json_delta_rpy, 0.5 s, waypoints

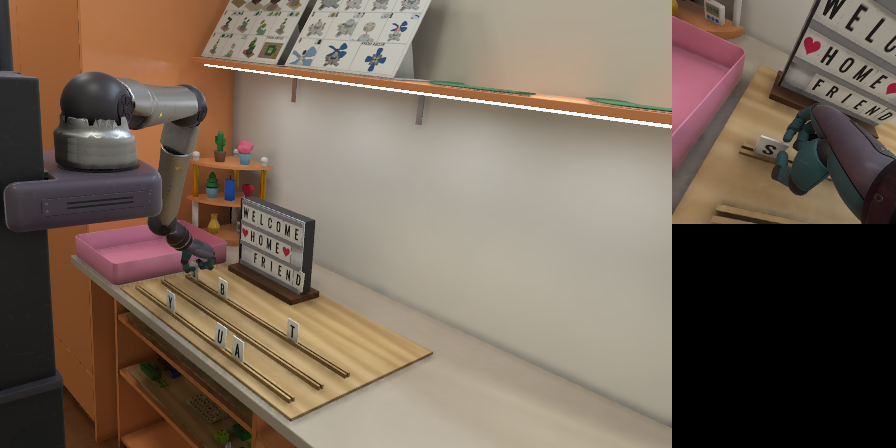R 481 408 47, 11 23 -97, 99 -9 9, 6, tips 17 32 106, 18 62 108, 7 44 74, -10 41 66, -21 39 59. Base. Camera -298 -1041 696, 64 71 -28, 75 -65 8

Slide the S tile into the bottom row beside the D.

{"arm": {"position": {"x": 0.2, "y": 0.2, "z": 0.2}, "rotation": {"roll": 0.1, "pitch": 0.0, "yaw": 0.0}, "grip": 0.00, "thumb": {"thumb_x": 0.0, "thumb_y": 5.0, "thumb_z": 0.0}, "index": {"index_x": 0.8, "index_y": -10.5, "index_z": -0.6}, "middle": {"middle_x": 0.0, "middle_y": 0.2, "middle_z": -0.6}, "little": {"little_x": 0.3, "little_y": 0.0, "little_z": 0.2}}, "base": {"forward": -0.3, "left": -0.8, "turn_left": 0.0}}
